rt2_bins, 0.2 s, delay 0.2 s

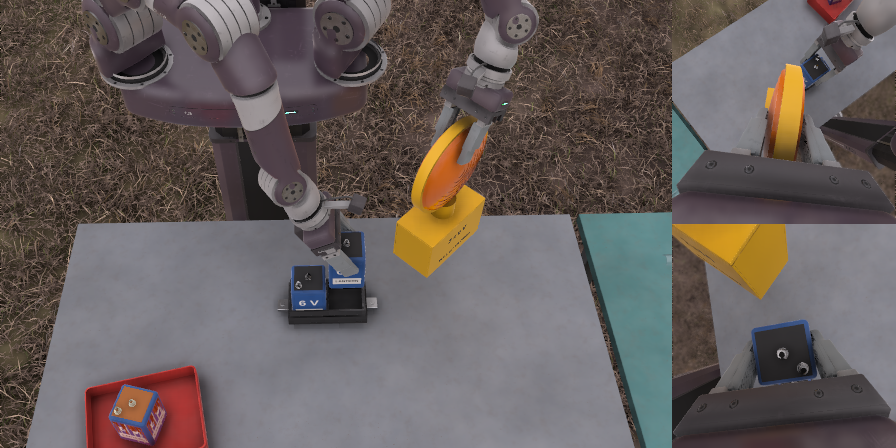R 318 182 189, 0 48 -88, 100 0 0, 70. L 261 350 397, 32 -31 -90, -71 -70 -1, 44. Base. Camera 1066 138 1266, -60 2 -80, 2 100 0

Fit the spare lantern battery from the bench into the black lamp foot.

0 128 128 110 129 126 130 92 128 128 128 128 128 128 163 128 128 128
